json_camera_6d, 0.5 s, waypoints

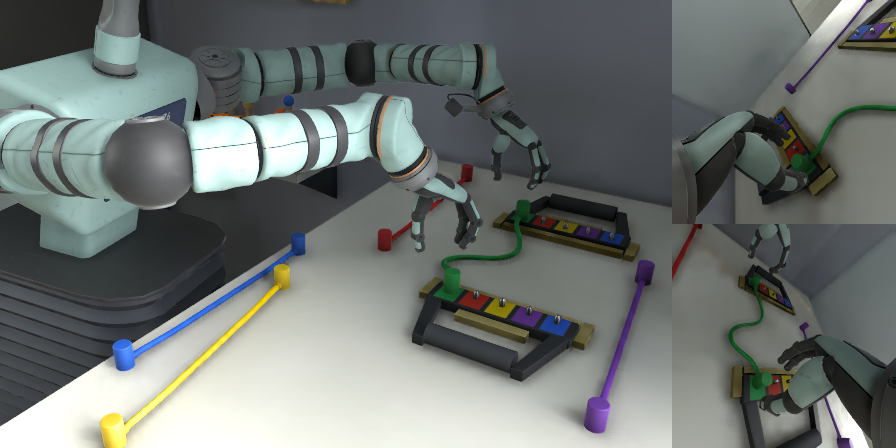R 146 24 929, 0 91 42, 96 -12 25, 48, tips 12 9 105, 20 70 105, 5 69 105. L 306 -78 1148, 0 90 43, -83 -24 50, 48, tips 12 -9 104, 20 -70 105, 5 -70 105. Base. Camera 516, 0 -90 -43
{"right": {"position": [0.146, 0.024, 0.929], "rotation": [-0.279, -0.408, 0.869, 0.960, -0.117, 0.253], "gripper": 0.048, "thumb": [0.012, 0.009, 0.105], "index": [0.020, 0.070, 0.105], "middle": [0.005, 0.069, 0.105]}, "left": {"position": [0.306, -0.078, 1.148], "rotation": [-0.556, 0.355, -0.751, -0.831, -0.238, 0.502], "gripper": 0.048, "thumb": [0.012, -0.009, 0.104], "index": [0.020, -0.070, 0.105], "middle": [0.005, -0.070, 0.105]}, "base": [0.000, 0.000, 0.000]}

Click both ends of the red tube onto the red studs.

{"right": {"position": [0.144, 0.024, 0.928], "rotation": [-0.279, -0.409, 0.869, 0.960, -0.119, 0.252], "gripper": 0.048, "thumb": [0.013, 0.009, 0.105], "index": [0.020, 0.069, 0.105], "middle": [0.005, 0.069, 0.105]}, "left": {"position": [0.305, -0.079, 1.147], "rotation": [-0.556, 0.357, -0.750, -0.831, -0.237, 0.503], "gripper": 0.048, "thumb": [0.012, -0.009, 0.104], "index": [0.020, -0.070, 0.105], "middle": [0.005, -0.070, 0.105]}, "base": [-0.016, -0.008, 0.000]}
